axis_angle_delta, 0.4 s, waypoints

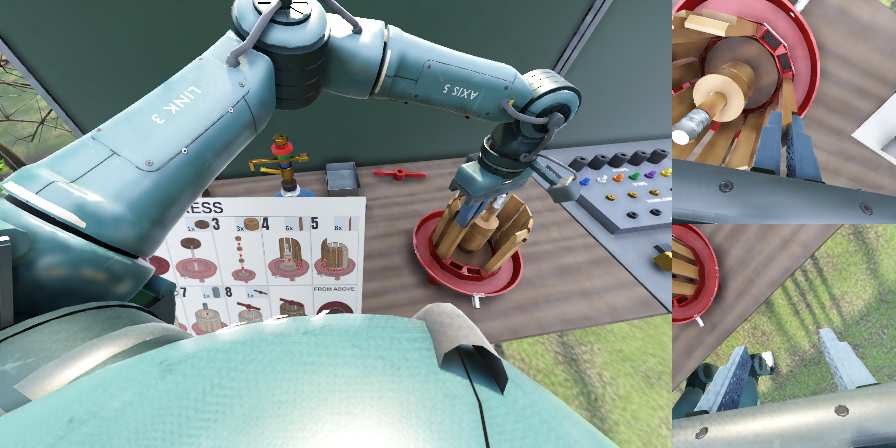R 338 -391 311, 27 0 -96, 0 -100 0, 66. L 469 -87 191, 1 0 -100, -69 72 -1, 7. Base. Head 22 50. Camera 101 28 535, 59 24 -77, 37 -93 0

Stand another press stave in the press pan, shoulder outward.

right position: 0.0 0.0 0.0
left position: 0.0 0.0 -1.0; gripper: 0.0
base: 0.0 0.0 0.0
head: -0.1 -0.1
